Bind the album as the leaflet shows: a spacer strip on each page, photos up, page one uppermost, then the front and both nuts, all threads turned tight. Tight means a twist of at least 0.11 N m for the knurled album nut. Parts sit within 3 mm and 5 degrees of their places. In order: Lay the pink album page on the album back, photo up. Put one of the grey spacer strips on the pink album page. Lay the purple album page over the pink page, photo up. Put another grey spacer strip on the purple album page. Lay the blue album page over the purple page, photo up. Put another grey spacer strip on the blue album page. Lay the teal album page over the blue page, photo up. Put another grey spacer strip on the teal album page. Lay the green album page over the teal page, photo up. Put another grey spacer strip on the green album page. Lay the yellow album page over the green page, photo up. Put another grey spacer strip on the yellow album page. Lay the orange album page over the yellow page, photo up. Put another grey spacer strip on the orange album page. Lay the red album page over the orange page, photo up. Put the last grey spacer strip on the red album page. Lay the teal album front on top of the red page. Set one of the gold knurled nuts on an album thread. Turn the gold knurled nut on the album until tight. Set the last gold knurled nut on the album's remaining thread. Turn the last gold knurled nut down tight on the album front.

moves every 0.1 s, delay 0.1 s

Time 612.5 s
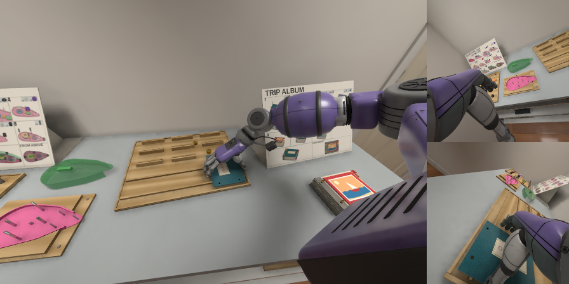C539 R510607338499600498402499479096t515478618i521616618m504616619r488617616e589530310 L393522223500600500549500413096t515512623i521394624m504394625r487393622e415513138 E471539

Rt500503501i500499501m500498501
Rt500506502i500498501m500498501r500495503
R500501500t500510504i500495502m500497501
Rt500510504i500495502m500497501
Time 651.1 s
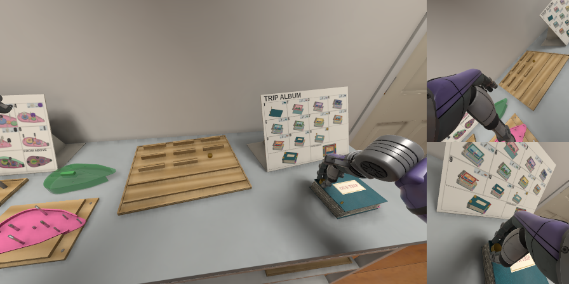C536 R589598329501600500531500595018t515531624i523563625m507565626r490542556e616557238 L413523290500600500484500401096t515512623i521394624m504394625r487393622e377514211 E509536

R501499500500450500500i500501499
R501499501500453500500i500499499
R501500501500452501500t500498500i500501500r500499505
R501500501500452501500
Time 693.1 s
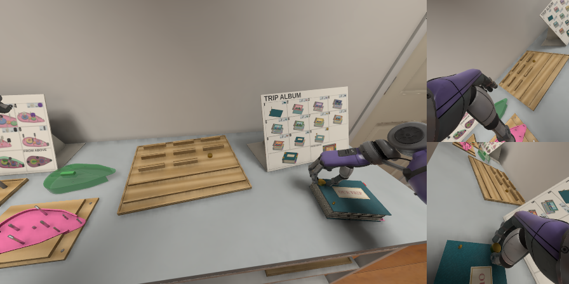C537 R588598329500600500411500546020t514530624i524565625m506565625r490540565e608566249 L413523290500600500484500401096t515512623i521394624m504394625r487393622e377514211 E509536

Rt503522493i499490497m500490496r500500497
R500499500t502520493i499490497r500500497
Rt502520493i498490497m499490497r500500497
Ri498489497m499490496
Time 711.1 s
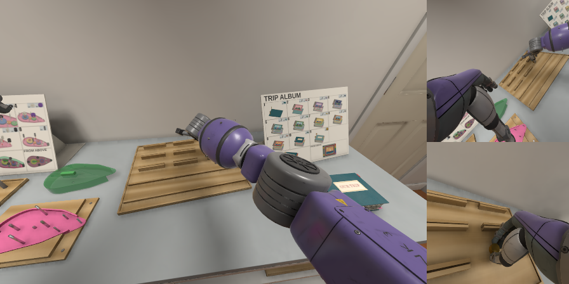C536 R495608373499600500540501592017t514530625i524562625m506560625r490540566e529551288 L413523290500600500484500401096t515512623i521394624m504394625r487393622e377514211 E509536

Rt502518494i499493498m499494497r500500497
Ri499491497m499492497r500500497
Rr500500497
Rr500500497
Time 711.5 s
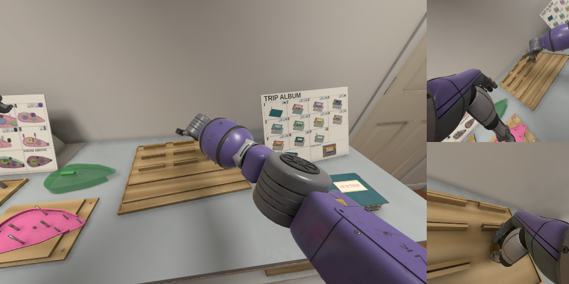C536 R495608373499600500540500592013t515532624i524562625m506559625r490540562e529551288 L413523290500600500484500401096t515512623i521394624m504394625r487393622e377514211 E509536

Rm500494497r500500497
R501500500
R501491500r500501498
R501479501e506487504
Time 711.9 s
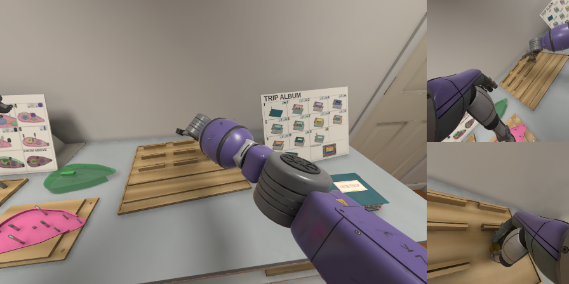C536 R495607373499600500540501592012t515533624i524562625m506558624r490540559e529551288 L413523290500600500484500401096t515512623i521394624m504394625r487393622e377514211 E509536

R500465501t501510497i498493498m501497499r500501498e508477506
R499456500t501511497r500501498e509472506
R500457499m500496499e506476505
R501465500t501511497r500502499e503481502
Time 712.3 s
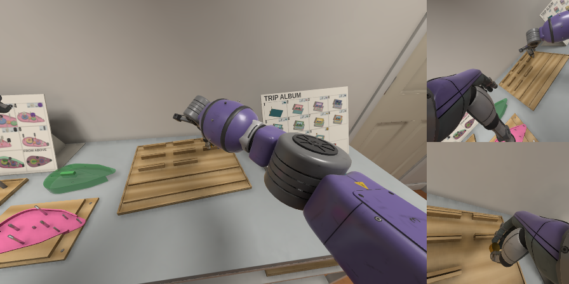C537 R495592373500600500540500592013t514532624i524562625m507559625r490542556e533543290 L413522290500600500484500401096t515512623i521394624m504394625r487393622e377514211 E509536

R500488500e500492501
R500510500
R499513500
hold
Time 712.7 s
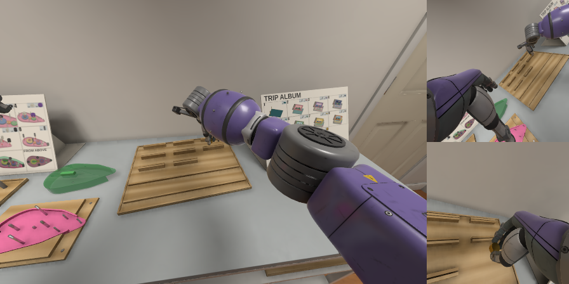C537 R495589373500600500540501592013t514532624i524562625m506559625r490543555e534540291 L413523290500600500484500401096t515512623i521394624m504394625r487393622e377514211 E509536

hold
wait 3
B499496500
B497488500
B495480500
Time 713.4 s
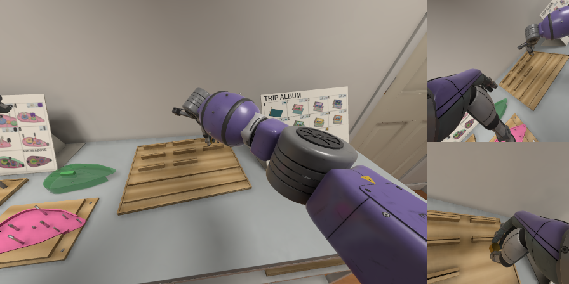C537 R495589373500600500540500592013t514532624i524562625m506559625r490543555e534540291 L413523290500600500484500401096t515512623i521394624m504394625r487393622e377514211 E509536

B494474500
B493470500
R501500500 B492470500
B492471500
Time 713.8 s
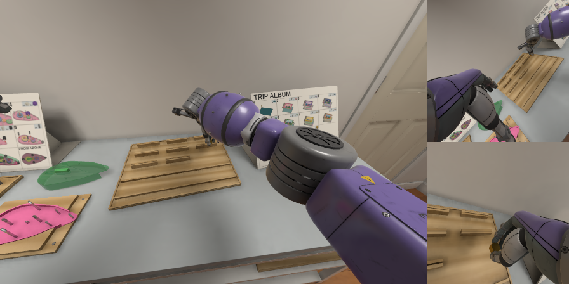C536 R495589373500600500540500592013t514532624i524562625m506559625r490543555e533540291 L413523290500600500484500401096t515512623i521394624m504394625r487393622e376514211 E509536

B494475500
B495481500
B497489500
hold
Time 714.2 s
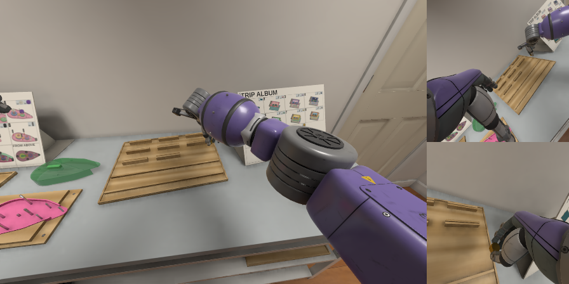C536 R495589373499600500540500592013t514532624i524562625m506559625r490543555e533540291 L413522290499600500484500401096t515512623i521394624m504394625r487393622e376514211 E509536

hold
hold
hold
hold
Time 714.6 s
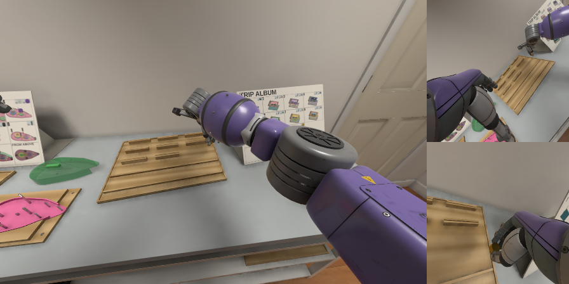C537 R495589373500600500540500592013t514532624i524562625m506559625r490543555e534540291 L413523290500600500484500401096t515512623i521394624m504394625r487393622e377514211 E509536

hold
hold
R500493500500494500500
R503485498500488500500
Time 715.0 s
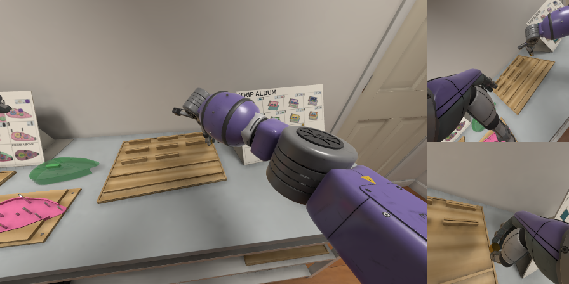C537 R495589373500600500539500592013t514532624i524562625m506559625r490543555e534540291 L413523290500600500484500401096t515512623i521394624m504394625r487393622e377514211 E509536

R511480494500480500500e542492503
R520482487500474500500e559493500
R534490478500470500500t500512496i498491497e574501493
R545498470499468500500t500514496i498490497m500495498e582507482
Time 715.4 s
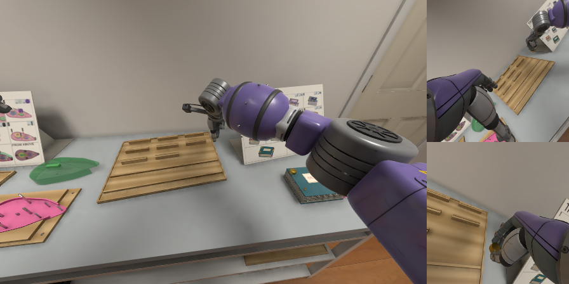C537 R501581369500600501507499600013t514532624i524562625m506559625r490543555e550538292 L413523290500600500484500401096t515512623i521394624m504394625r487393622e377514211 E509536

R551503465499467501500t501515495m500494497e580509474
R551503465499467501500
R553503465499466500500
R553503465499466500500
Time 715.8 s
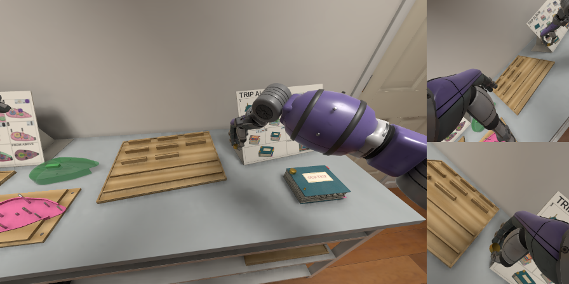C537 R523582354500600501459499591013t513533624i523562625m506559625r490543555e583541282 L413522290500600500484500401096t515512623i521394624m504394625r487393622e376514211 E509536

R552504465499467501500
R553504465499467501500
R553504465499466500500
R551504466499467500500
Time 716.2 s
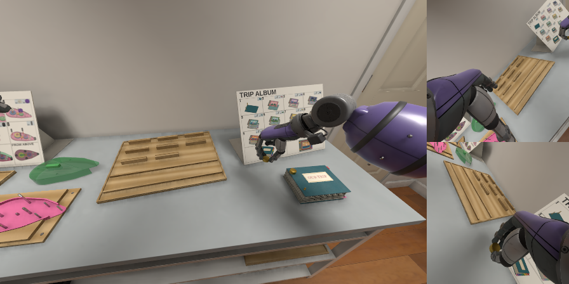C536 R545583339500600501421500561013t513533624i523562625m506559625r490543555e603544266 L413522290500600500484500401096t515512623i521394624m504394625r487393622e376514211 E509536

R550505467498467500500e516500477
R548507468498467500500
R535514477499469500500
R522521486499472500500
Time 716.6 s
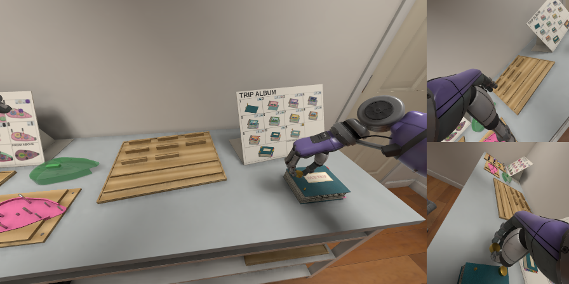C536 R566586326500600501402500518013t513533624i523562625m506559625r490543555e610545256 L413523290500600500484500401096t515512623i521394624m504394625r487393622e376514211 E509536

R510520494499479500500
R503516497499486500500
R500509499499493500500t503512497m500496499
Rt502510498i499492498m500497499
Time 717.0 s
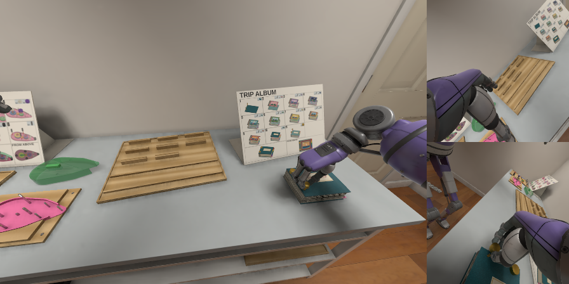C537 R570593323499600500401500490013t513533624i523562625m506559625r490543555e608549258 L413523290500600500484500401096t515512623i521394624m504394625r487393622e376514211 E509536

hold
Ri499492497
Rt502511497
hold
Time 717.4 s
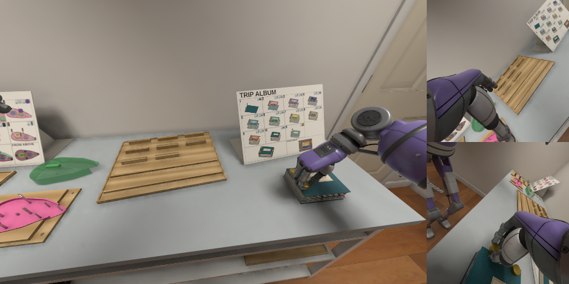C537 R570594323500600500401500489013t514532624i524561625m506559625r490543555e608549259 L413523290500600500484500401096t515512623i521394624m504394625r487393622e376514211 E509536

hold
R499499500t502512496
Rt502513496
Ri498492497m500496498
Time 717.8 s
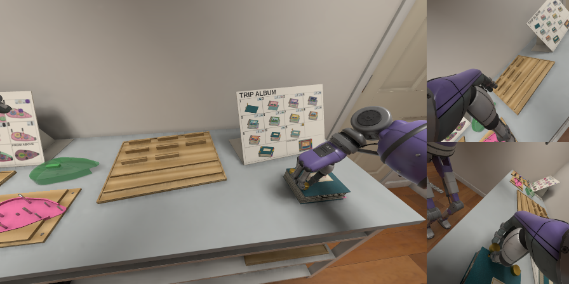C537 R570594323500600500401500489013t514532624i524561625m506559625r490543555e608549259 L413523290500600500484500401096t515512623i521394624m504394625r487393622e376514211 E509536

Ri498491497
Rt502513496
R503501501
R507501502500500499500
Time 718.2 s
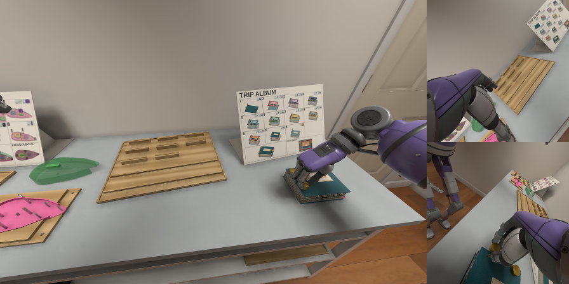C537 R570594323500600500401500489013t514532624i523561625m506559625r490543555e608549259 L413523290500600500484500401096t515512623i521394624m504394625r487393622e376514211 E509536

R507502502
R504504501
R501505500
R500505500
